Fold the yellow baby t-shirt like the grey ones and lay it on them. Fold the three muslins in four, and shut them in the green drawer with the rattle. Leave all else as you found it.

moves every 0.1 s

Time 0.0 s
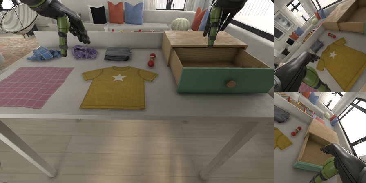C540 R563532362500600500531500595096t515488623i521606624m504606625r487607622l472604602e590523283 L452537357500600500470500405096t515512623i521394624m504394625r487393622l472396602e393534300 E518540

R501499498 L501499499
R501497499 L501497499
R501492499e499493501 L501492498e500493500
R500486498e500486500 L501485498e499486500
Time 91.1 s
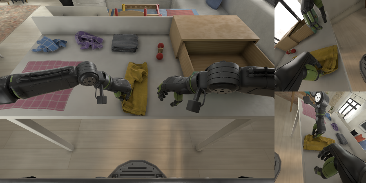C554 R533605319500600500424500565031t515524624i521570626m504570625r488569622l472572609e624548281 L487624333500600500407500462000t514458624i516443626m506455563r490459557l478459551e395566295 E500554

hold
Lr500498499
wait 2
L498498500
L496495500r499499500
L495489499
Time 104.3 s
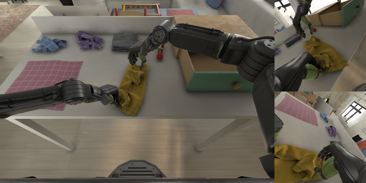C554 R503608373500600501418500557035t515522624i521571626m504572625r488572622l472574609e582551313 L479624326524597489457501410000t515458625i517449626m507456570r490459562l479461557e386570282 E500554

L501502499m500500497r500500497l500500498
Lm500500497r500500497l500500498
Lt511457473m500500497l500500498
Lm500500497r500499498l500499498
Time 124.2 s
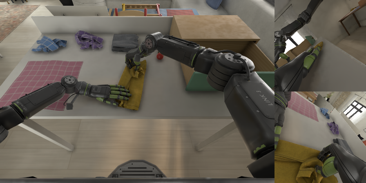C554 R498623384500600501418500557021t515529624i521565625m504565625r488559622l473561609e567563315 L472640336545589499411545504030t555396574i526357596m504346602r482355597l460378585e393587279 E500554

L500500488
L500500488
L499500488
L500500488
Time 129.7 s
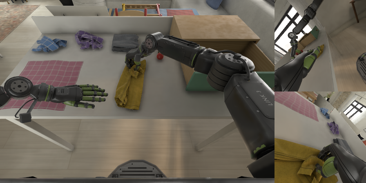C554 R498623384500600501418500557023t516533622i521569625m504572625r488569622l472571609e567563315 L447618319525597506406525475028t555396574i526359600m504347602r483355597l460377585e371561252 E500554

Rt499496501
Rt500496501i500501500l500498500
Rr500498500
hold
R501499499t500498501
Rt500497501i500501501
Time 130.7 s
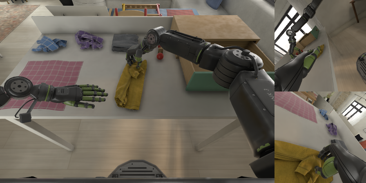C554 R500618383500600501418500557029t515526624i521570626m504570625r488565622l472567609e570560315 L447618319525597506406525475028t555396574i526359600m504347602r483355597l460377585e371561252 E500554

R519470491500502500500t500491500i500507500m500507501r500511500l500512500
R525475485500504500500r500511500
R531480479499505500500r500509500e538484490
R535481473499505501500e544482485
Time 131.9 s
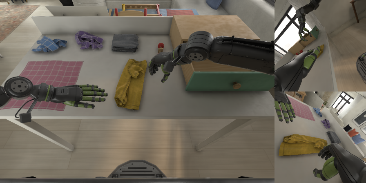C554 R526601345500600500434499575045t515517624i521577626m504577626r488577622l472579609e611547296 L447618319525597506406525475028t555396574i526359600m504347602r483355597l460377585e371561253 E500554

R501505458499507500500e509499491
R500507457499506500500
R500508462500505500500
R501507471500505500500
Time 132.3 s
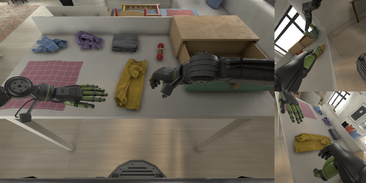C554 R526604329500600501441499581045t515517624i521577626m504577626r488577622l472579609e615548293 L447618319525597506406525475028t555396574i526359600m504347602r483355597l460377585e371561253 E500554

R501505483
hold
hold
R500499499
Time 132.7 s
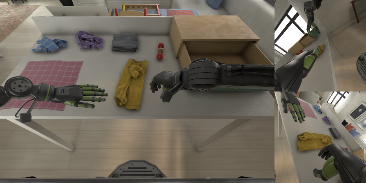C554 R526605326500600500443500582045t515517624i521577626m504577626r488577622l472579609e615549292 L447618319525597506406525475028t555396574i526359600m504347602r483355597l460377585e371561253 E500554

hold
Lt506504502i500500499
Lt521524515i498509509m500508508r500503504
Lt519554533i496523518m500524517r502513513l503504505
Lt492579545i496526518m500532519r503521517l505506508
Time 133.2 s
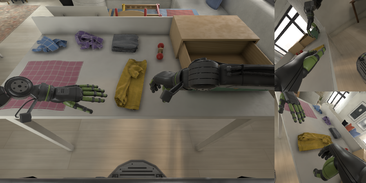C554 R526605326500600500443500582045t515517624i521577626m504577626r488577622l472579609e615549292 L447618319525597506406525475041t575420590i524370611m504357612r483360602l461378587e371561253 E500554

Lt447589535i497524514m500533514r504532519l509512512
Lt443564516l509514512
Lt464536501m500513502r502515506
Ll503506504
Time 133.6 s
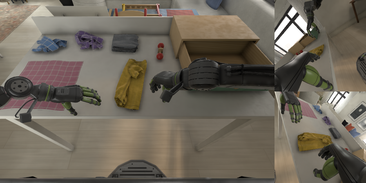C554 R526605326500600500443500582045t515517624i521577626m504577626r488577622l472579609e615549292 L447618319525597506406525475096t522507625i521393624m504391626r487391621l471393601e371561253 E500554

Lt493505499
Ll501501501
Rt500503500i500497500m500497500r500497500l501498500 Lt496497501i500503501m499503500r500502500l500502501
R500499499t500505500i500495500m500494500r500495500l501495500 L502498500500499500500t499485502i500517502m499512500r500512500l500509505
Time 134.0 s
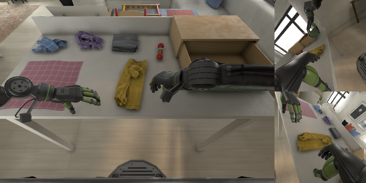C554 R526605326500600500443500582045t515517624i521577626m504577626r488577622l472579609e615549292 L447618319525597506406525475096t515512623i521394624m504394625r488393622l472396602e371561253 E500554

R498500499t500505500i500494500r500494500 L504495501499498501500t500485501i500516501m500512500r500512500
R496501499t500502500i500498500m500499500l500496500 L508492501498496502500i500511500m500512500r500511500
R495502498t500511498i500494499m500497499 L510491502498494502500t500495500i500510499m500512500r500512500l501509503
R495502498t499500500i500498500m500499500 L512490503498494502500i500512500m500512500r500512500l501511503
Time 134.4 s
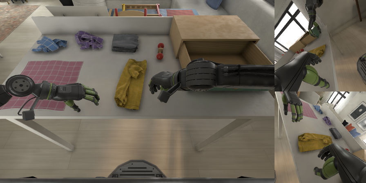C554 R524606326500600500443500582035t516522624i521571626m504572626r488571622l473574609e614550294 L449616320522597505407523470071t515496627i521411625m504408625r488407622l472404607e371561254 E500554

R494502498t500507499i500495499m500496499 L512490503497494502500t500498498i500512500m500512500r500512500l500510502
R494502498t500496501i500502500m499500500 L512491503497493502500t500491499i500512500m500512500r500512500l500513500e502497510
R494502498m500501500 L512492503498493502500t500489500i500505500m500511500r500511500l500511500e502498509
R494502498 L512492503498494502500t500488500i500505500m500505500r500505500l500509500
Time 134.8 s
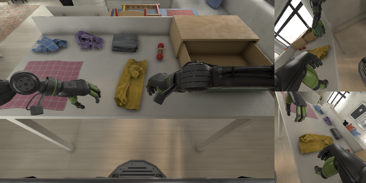C554 R521607325500600500443500582028t515526624i521568625m504569625r488571622l473573609e611551296 L453613321519598503410518460050t515490624i521427625m504424625r488424622l473421609e372560258 E500554

R493502498 L512494502497494502500t500489500i500502500m500504500r500504500l500504500
R493502498 L512495503497493503500t500494499i500505499
R493502498 L513495503498493503500t499500500i500501500m500501500
R494502498500501501500 L512497503498493502500t500494499i500503499m500502499
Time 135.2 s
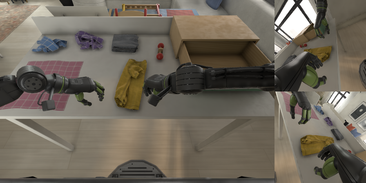C554 R518609325500600500443500582032t515523624i521570625m504571625r488571622l473573609e608552298 L458611323515599500414513451034t515479624i521431625m504430625r488429622l473427609e374563263 E500554

R494502498500503503500 L512498503498493500500t501481496i500509498m500505498
R494502499500504504500 L512499503498493499500t500500501i500499500m500500501
R494502498500505504500 L512499502498493499500t500504501i500495501m500498501
R494502498500505505500e496504502 L512499502498493500500
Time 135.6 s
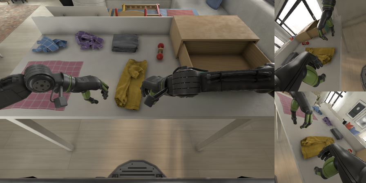C554 R515610325495600500447498585032t515523624i521570625m504571625r488571622l473573609e607555300 L464611325515599499420511441028t515474624i521432625m504431625r488429622l473427609e376565267 E500554

R493502498500505505500 L513499503498493500500
R493502499500505505500 L513500503498493499500
R494503498500505505500 L512500503498493499500
R494503498500505504500 L513500503498493499500
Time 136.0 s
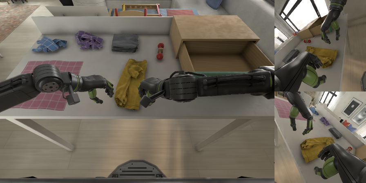C554 R511611324488599500454494589032t515523624i521570625m504571625r488571622l473573609e605558300 L469611326516599497427510432032t515476624i521430625m504430625r488429622l473427609e379568272 E500554

R493502498500505504500 L513501503498493499500
R494502499500505504500 L511501503499494500500
R496502499500504503500 L508501502499496500500
L505500500500497500500
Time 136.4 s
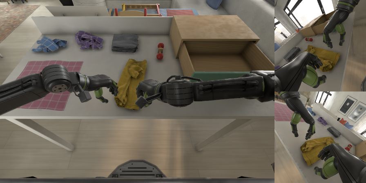C554 R508613324483598501461492592032t515523624i521570625m504571625r488571622l473573609e603561301 L474611328517598496433509426032t515476624i521430625m504430625r488429622l473427609e382571276 E500554

hold
L501499499500500500500
hold
hold
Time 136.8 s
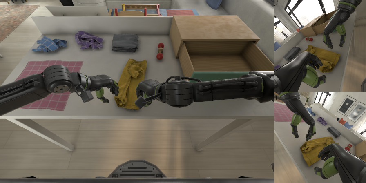C554 R508613324483598501461492592032t515523624i521570625m504571625r488571622l473573609e603562301 L474612328517598496434508425032t515476624i521430625m504430625r488429622l473427609e382571276 E500554

R498503499 L502502499e500498502
R496507498 L504506499
R494511498 L507511500
R492513499501500501500 L509514500
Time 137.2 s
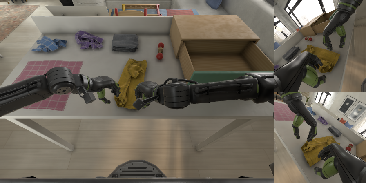C554 R507616324483598501461492592032t515523624i521570625m504571625r488571622l473573609e601564302 L476614328517598496434508425032t515476624i521430625m504430625r488429622l473427609e383572277 E500554

R491515499 L510515499
R491515499 L510515499
R492512498 L508512500
R495508499 L506508500
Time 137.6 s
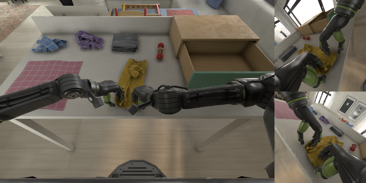C554 R503622324482598502461491592032t515523624i521570625m504571625r488571622l473573609e598569303 L479620328517598496434508425032t515476624i521430625m504430625r488429622l473427609e386576279 E500554

R498504499 L504503499
hold
hold
L500499499
L500500499
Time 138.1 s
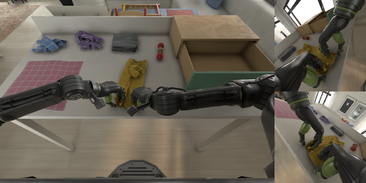C554 R502623324482598502461491592032t515523624i521570625m504571625r488571622l473573609e597570303 L480622329517598496434508425032t515476624i521430625m504430625r488429622l473427609e387577279 E500554

R500502499 L500502499501500500500
R500504499 L500505499
R500503499 L501505499
L501503499
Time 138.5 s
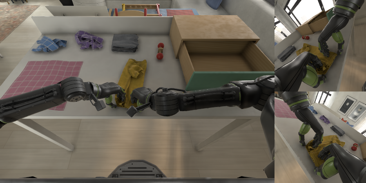C554 R502624324482598502461491592032t515523624i521570625m504570625r488571622l473573609e597571303 L480624329518598497434509425032t515476624i521430625m504430625r488429622l473427609e387578279 E500554

R500501499 L501502499
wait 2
R500502499
Lt500500501
Li500499501
hold
Lt500501500m500499500
Rm499500501
hold
Rt500505500i500496500m500495500r500494500l500495500 Lt500495500i500506500m500504501r500505500l500505500
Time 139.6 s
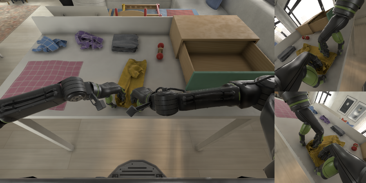C554 R502624324482598502461491592032t515523624i521570625m503570626r488571622l473573609e597571303 L481624329517598497434509425032t515477624i521430626m504430625r488430622l473427609e387578279 E500554

R501501499m500494500 L500502499m500504500
Ri500496500m500494500r500494500l500495500 Li500507500m500505500r500506500l500505500
Rt500505500i500496500m500494500r500494500l500495500 Lt500495500i500507500m500505500r500506500l500505500
R500502498t500504500i500496500m500494499r500494500l500495500 Lt500495500i500507499m500505500r500506500l500505500
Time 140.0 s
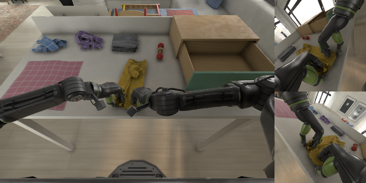C554 R502625324482598502461491592020t515529624i521564625m504563626r488562622l472566609e597571303 L481624329518598497434510425019t515471625i521438626m504436625r488437622l472435609e387578279 E500554

Rt500504500i500496500m500494499r500494500l500495500 Lt500495500i500508499m500505500r500506500l500505500
Rt500504500i500496500m500495500r500494500l500495500 Lt500495500i500508499m500505500r500506500l500505500
Rt500505500i500496500m500495500r500494500l500495500 Lt500495500m500504501r500506500l500505500
Rt500505500i500496500m500495500r500494499l500495500 Lt500495500i500507500m500504501r500506499l500506500
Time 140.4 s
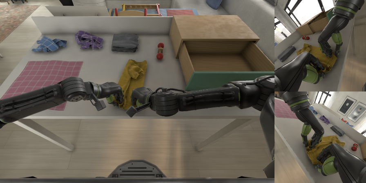C554 R502625324482598502461490592011t515533624i521560625m504558625r488556622l472560609e597571303 L481624329518598497434510425008t515466625i521444626m504441625r488443622l472440609e387578279 E500554

R501502498t500505500i500496500m500495500r500494499l500495500 Lt500494499i500506499m500505500r500506499l500506500
Rt500505500i500496500m500495500r500494500l500495500 Lt500494500i500508499m500505500r500506500l500506500
Rt500505500i500495500m501500500l500494500 Lt500494500i500507498m500505500r500505500l501506500
Rt500506500i500495500m500501500r500497500l500494500 Lt500493500m500503500r500504500l501505500
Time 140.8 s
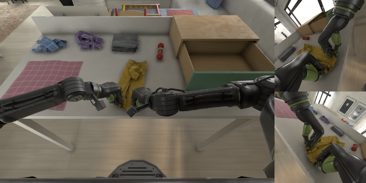C554 R502624324482598503461490592002t515539625i521555626m504555625r487548622l472552610e597571303 L481623329518598498434510425000t515463626i522449626m504446626r488451622l472449610e387578279 E500554

Rt500507500i500494500 Lt501488497i499506498m500502499
Rt500507499i500493499 Lt503471487i497515493m500508496
Rt500505499 Lt506456475i496524488m501513494
Rt502520492i498487495m501495498 Lt508453470i498528485m501514493
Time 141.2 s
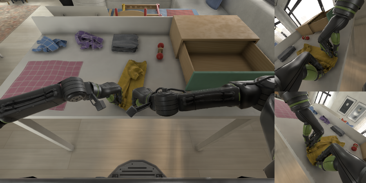C554 R502624324482598502461490592000t515540626i522554627m504556625r487547622l472549609e597571303 L481624329518598497434510425000t514460625i520448626m504448625r487452622l473451609e387578279 E500554

Rt504537481i497479490m501490496
Rt507548470i497471485m501487494
Ri497471485 Lt508454471i497527486
Rt508545472 L500501498
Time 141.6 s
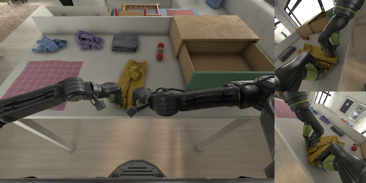C554 R502625324482598502461491592000t513544624i522553626m504556625r487547622l472549609e597571303 L481624329518598497434510425000t514460625i521449626m506448625r487452622l473451609e387578279 E500554

hold
L500502499
hold
L500502498
R501502499
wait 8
R501499499 L500499499
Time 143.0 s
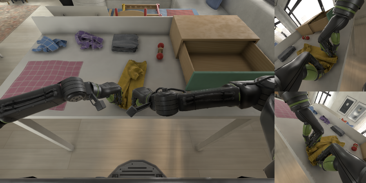C554 R502625324482598502461491592000t513544624i522553626m504556625r487547622l472549609e597571303 L481624329518598497434510425000t514460625i521449626m506448625r487452622l473451609e387578279 E500554

R502495500 L500496500
R502490501 L500490501
R502486502 L501485502
R503483502 L501484502
